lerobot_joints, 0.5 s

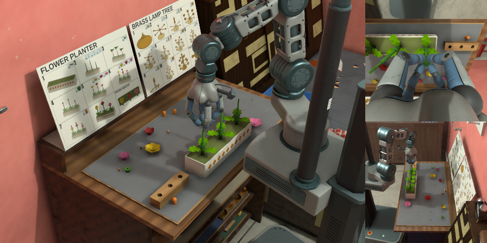R joints 30 -100 4 118 0 58 13, 310 212 210, -1 0 -100, 55 84 0, 16, tips 0 -16 157, 17 0 157, 0 18 157, -18 0 157. Torso joints 584. Camera -588 1130 1089, 61 -56 -57, -67 -74 1
{"j1.pos": 30.4, "j2.pos": -100.2, "j3.pos": 4.1, "j4.pos": 118.5, "j5.pos": -0.5, "j6.pos": 57.6, "j7.pos": 13.3, "grip.pos": 10, "thumb_x.pos": 0.0, "thumb_y.pos": -16.2, "thumb_z.pos": 157.3, "index_x.pos": 17.3, "index_y.pos": 0.0, "index_z.pos": 157.1, "middle_x.pos": 0.0, "middle_y.pos": 18.3, "middle_z.pos": 157.0, "ring_x.pos": -17.8, "ring_y.pos": 0.0, "ring_z.pos": 156.9, "t1.pos": 584.4}

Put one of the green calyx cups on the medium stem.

{"j1.pos": 30.6, "j2.pos": -100.5, "j3.pos": 6.2, "j4.pos": 120.7, "j5.pos": -0.4, "j6.pos": 53.1, "j7.pos": 13.3, "grip.pos": 8, "thumb_x.pos": 0.0, "thumb_y.pos": -15.3, "thumb_z.pos": 156.5, "index_x.pos": 17.1, "index_y.pos": 0.0, "index_z.pos": 156.6, "middle_x.pos": 0.0, "middle_y.pos": 17.1, "middle_z.pos": 156.4, "ring_x.pos": -17.0, "ring_y.pos": 0.0, "ring_z.pos": 156.4, "t1.pos": 584.4}
